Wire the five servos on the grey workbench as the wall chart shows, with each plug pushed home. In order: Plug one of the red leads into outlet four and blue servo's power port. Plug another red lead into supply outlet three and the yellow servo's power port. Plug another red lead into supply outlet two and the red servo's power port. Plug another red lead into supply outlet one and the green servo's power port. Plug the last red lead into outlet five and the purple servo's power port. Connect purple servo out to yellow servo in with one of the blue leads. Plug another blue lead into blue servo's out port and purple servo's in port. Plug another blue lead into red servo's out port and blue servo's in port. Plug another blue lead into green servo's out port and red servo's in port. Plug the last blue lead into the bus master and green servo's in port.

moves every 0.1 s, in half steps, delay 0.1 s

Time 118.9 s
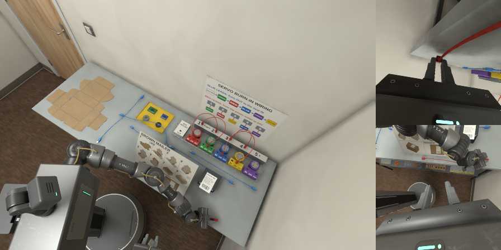C561 R480765249511582557598500482034e456712151 L568838272581557491511500599015e477766327

L491352495500524504500e530388572
L490346492500528504500e521386566
L487346490500532504500e514388563
L481346488501536503500e505394560
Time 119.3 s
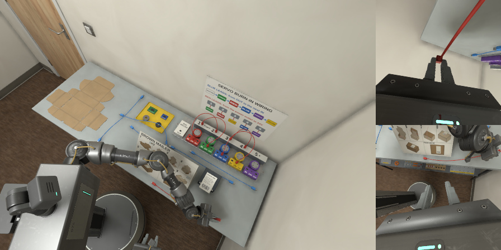C561 R480765250511582557598500482034e456712151 L566810271578559479526500596014e482745340

L476346489499536502500e497398557
L473346487500536500500e492402548
L471346487500536500500e485406544
L465346484500538500500e481408538
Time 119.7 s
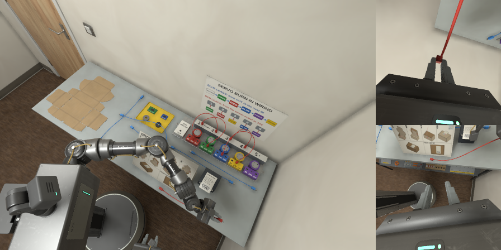C561 R480765250511582557598500482034e456712151 L562781269571559462548500588014e481726349

L461348485498536499500
L451364494498532499500
L438380506498528499500
L417414530498520499500
